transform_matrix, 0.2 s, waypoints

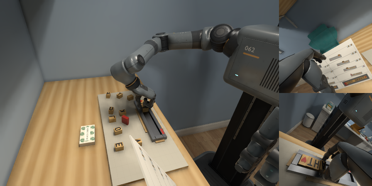R 442 -266 48, -1 0 -100, -87 49 1, 14, tips 16 25 123, 25 66 125, 6 45 64, -13 42 57. L 559 211 340, 0 0 -100, -100 0 0, 96, tips 17 13 122, 29 -106 123, 6 -107 125, -18 -107 121. Base. Camera 794 233 509, -45 -72 -53, -86 51 4
right matrix: -0.489 -0.872 -0.013 0.442 -0.872 0.489 -0.001 -0.266 0.007 0.011 -1.000 0.048; gripper: 0.014; thumb: 0.016 0.025 0.123; index: 0.025 0.066 0.125; middle: 0.006 0.045 0.064; ring: -0.013 0.042 0.057
left matrix: 0.000 -1.000 -0.001 0.559 -1.000 0.000 0.000 0.211 0.000 0.001 -1.000 0.340; gripper: 0.096; thumb: 0.017 0.013 0.122; index: 0.029 -0.106 0.123; middle: 0.006 -0.107 0.125; ring: -0.018 -0.107 0.121
base: 0.000 0.000 0.000

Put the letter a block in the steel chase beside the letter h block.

right matrix: -0.488 -0.873 -0.012 0.442 -0.873 0.488 0.000 -0.267 0.006 0.010 -1.000 0.046; gripper: 0.000; thumb: 0.017 0.028 0.122; index: 0.025 0.064 0.124; ring: -0.013 0.043 0.057
